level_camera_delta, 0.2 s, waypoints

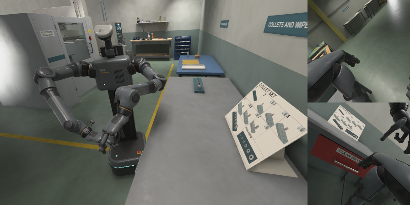R -290 611 600, 43 90 -8, 82 -42 -39, 96, tips 17 -13 122, 29 102 125, 6 107 124, -13 40 67. L -206 454 473, -9 99 -8, 54 12 83, 96, tips 16 13 122, 29 -105 124, 6 -107 125, -13 -40 67. Base. Camera 1430, -2 48 88, 100 5 0

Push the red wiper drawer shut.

done
